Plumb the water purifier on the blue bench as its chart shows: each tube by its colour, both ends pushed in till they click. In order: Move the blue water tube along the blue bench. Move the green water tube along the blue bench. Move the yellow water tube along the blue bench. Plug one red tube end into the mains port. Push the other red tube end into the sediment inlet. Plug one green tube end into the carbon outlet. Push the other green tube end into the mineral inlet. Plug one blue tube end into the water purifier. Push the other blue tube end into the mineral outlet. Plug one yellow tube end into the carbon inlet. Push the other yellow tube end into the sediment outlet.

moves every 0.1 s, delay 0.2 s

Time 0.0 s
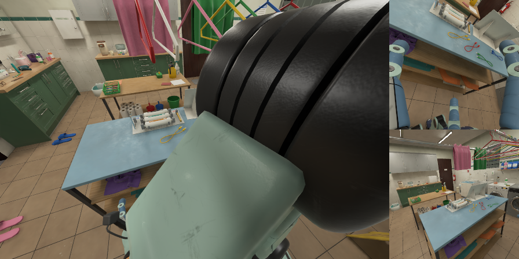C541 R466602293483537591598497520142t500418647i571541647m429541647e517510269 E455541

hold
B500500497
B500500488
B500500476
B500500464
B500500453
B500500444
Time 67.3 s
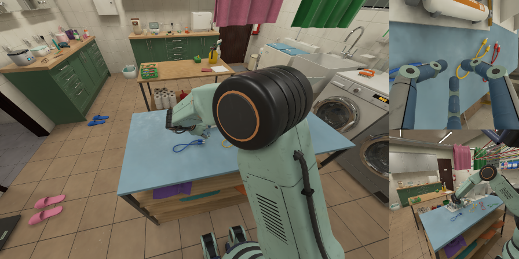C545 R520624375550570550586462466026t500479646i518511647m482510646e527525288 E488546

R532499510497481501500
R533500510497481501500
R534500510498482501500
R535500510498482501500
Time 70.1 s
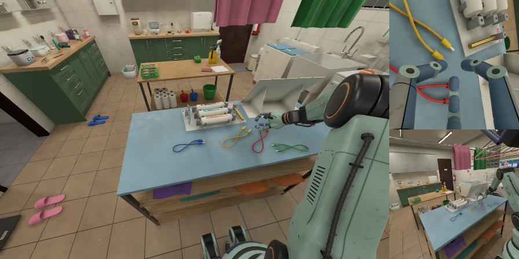C545 R599628390455571553549470582026t500479646i518511647m482510646e582536299 E488546

R525505494502481498500
R524505493502481498500
R523506493502482499500
R522506492502482499500
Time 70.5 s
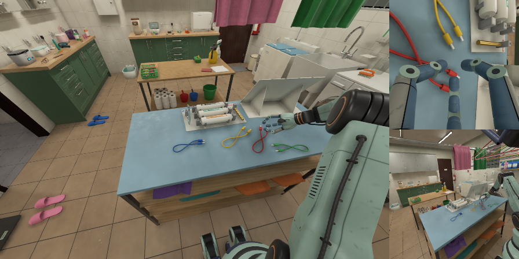C545 R609630386444572541523466591026t500479646i518511647m482510646e593546303 E488546

R522506491501481499500
R520506489501481498500
R519506487500482497500
R517506486499482497500
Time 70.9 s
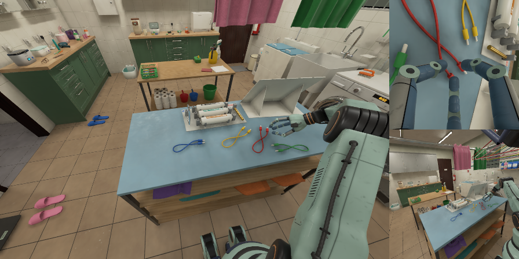C546 R619633381436573525495464593026t500479646i518511647m482510646e603559307 E488546

R517507486499481497500
R517507485499481498500
R517506485499481498500
R513505488499485499500
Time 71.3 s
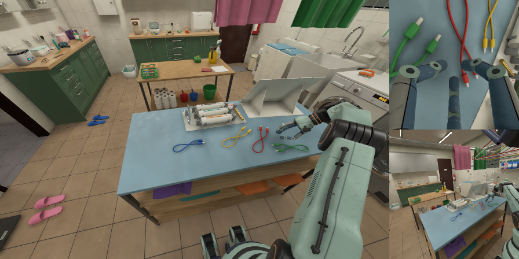C546 R627636374435576505468467589026t500479646i518511647m482510646e609573309 E488546

R506503494499492500500
R501501498500498500500
hold
hold
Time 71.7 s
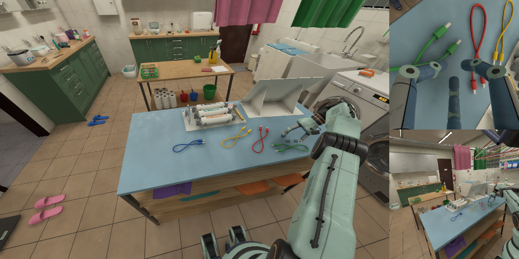C546 R630637371436577495455468583026t500479646i518511647m482510646e612584310 E488546

hold
R496509495500502502500
R492517489500504503500
R493517489499504502500
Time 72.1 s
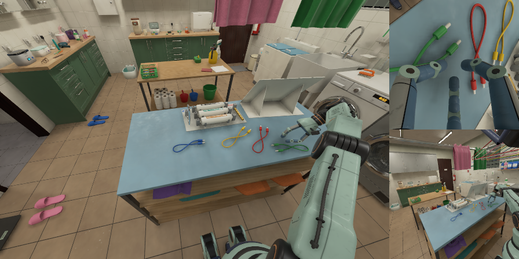C546 R629639370435576496457467584026t500479646i518511647m482510646e611581309 E488546

R495515492499503501500
R498512497
R499509499
R500508500
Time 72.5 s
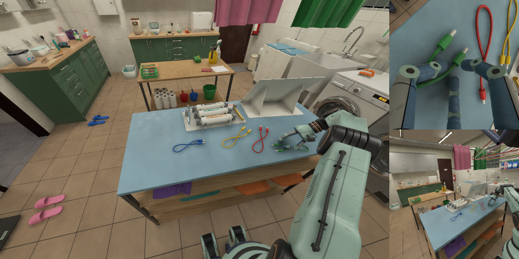C545 R627645367433574499462467586025t500480646i518511647m482511646e610575308 E488546

Rt500497502
Rt500495503m497498501
Rt500494503
Rt500499503i496497500m500496501
R499504502t500501502m501497501
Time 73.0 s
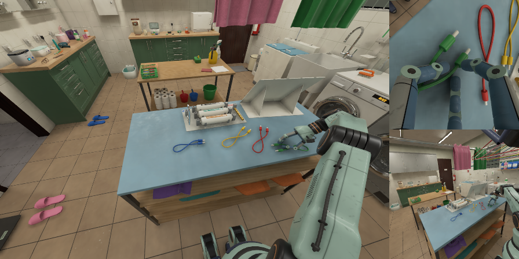C545 R627645367433574499462467586022t500483645i518511647m484512646e611575309 E488546

R499503502t500501502i496498500m502497501
R499504501t500502501i495498500m502497501
R499505501t500503501i495498500m502497501
Ri496497500m503496500
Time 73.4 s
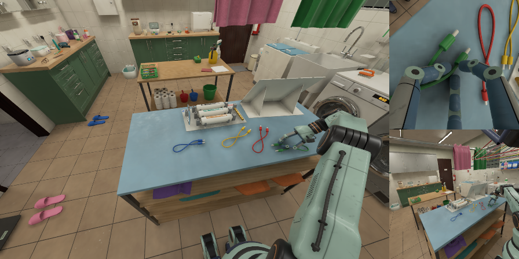C545 R627645367433574499461467586014t500487645i514508647m488509646e610575308 E488546

R499505501t500502501i499499499m503496500
Rt500503501m503496500
Rt500503501i499500499m504496500
Rt500499501m502497500
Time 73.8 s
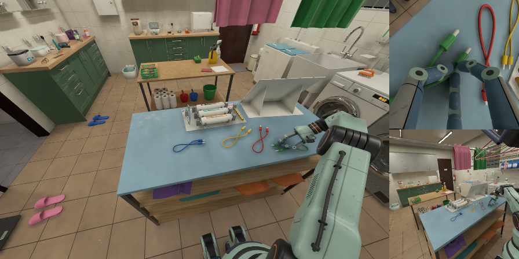C545 R627646367433574499462467586008t500491646i513507647m491507647e611576309 E488546

Rt500504497i492495496m507493495
Rt500506496i490494495m509492494
R498503501t500507497i490494496m510492494
R499498501t500508497i493496497m511492494
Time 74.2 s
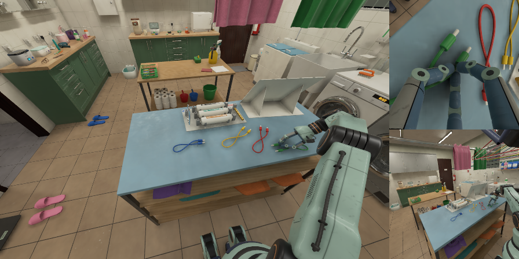C545 R627646367433574499462467586002t500492646i508504644m492507647e611576309 E488546

R499490501t500509496i493496497m512491493
R499478501i494496496m513490492
R500469501t500508496i495498497m511491493
R501464501t500507496i497499498m509492494
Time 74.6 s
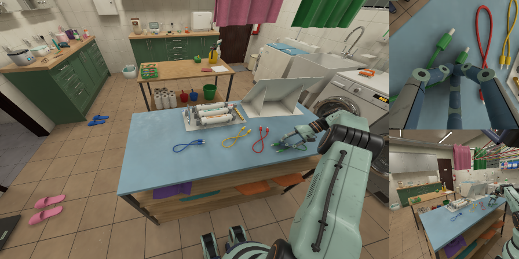C546 R627641367433574499462467586000t500492646i505502644m492507647e610573308 E488546

R500464500
R499463500
R497463500t500507497
R488465500
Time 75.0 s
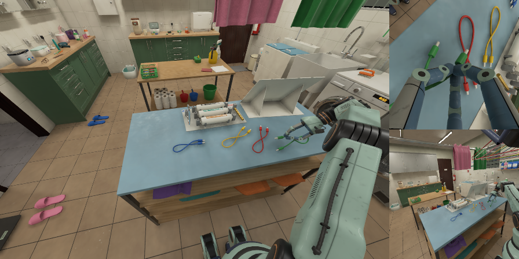C545 R627625367433575499461467586000t500492646i504502643m492507647e608567306 E488546

R477469500
R464476500
R456483500
R452487499t500508496i497498498m511492493
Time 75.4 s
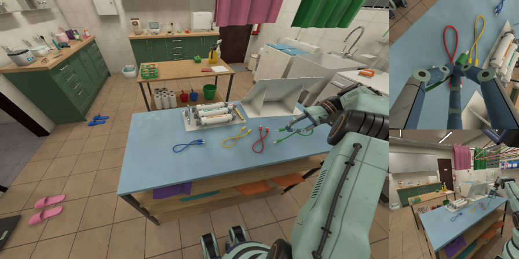C545 R617612367433575499461467586000t500492646i504503643m492507647e601554304 E488546

R451489499t500509495i495497497m512490492
R451489499t500511495i493496496m514489491
R455489499t500512493i491495494m516488489
R472493499t500513492i490494493m518487488
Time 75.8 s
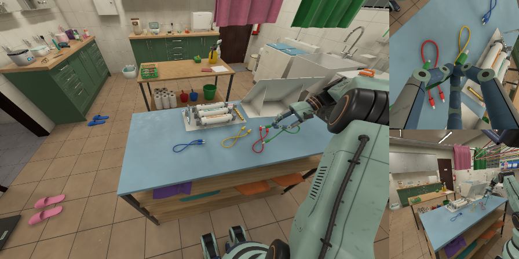C545 R596607366433574499462467586000t500493646i504503643m492507647e587539301 E488546

R491498500t500515491i488492491m520486486
Rt500513493i490494494m517488489
Rt500508496i496497498m511491493
Rt500507497i498498499m509493495
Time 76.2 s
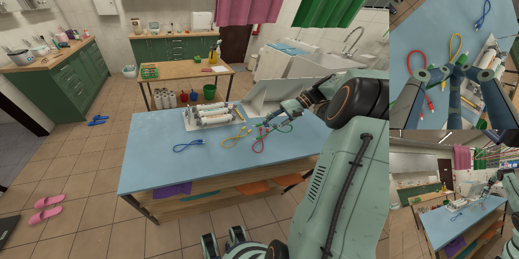C546 R588606366433574499462467586000t500493646i504503643m493506647e582535299 E488546

Rm510492494
Ri497498498
Rt500508496
hold
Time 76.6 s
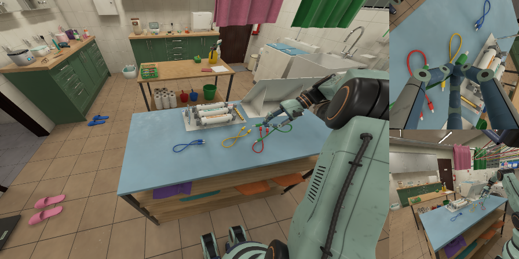C545 R589606366433574499462467586000t500492647i504502644m492507647e582535299 E488546

hold
hold
hold
hold
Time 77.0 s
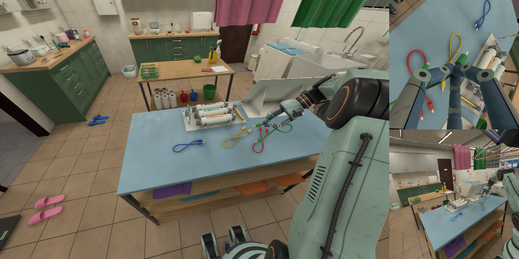C545 R589606366433574499461467586000t500492647i504502643m492507647e582535299 E488546

hold
hold
hold
hold
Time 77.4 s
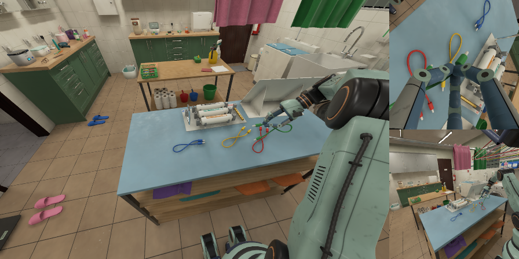C545 R589606366433574499461467586000t500492647i504502643m492507647e582535299 E488546

hold
hold
hold
hold
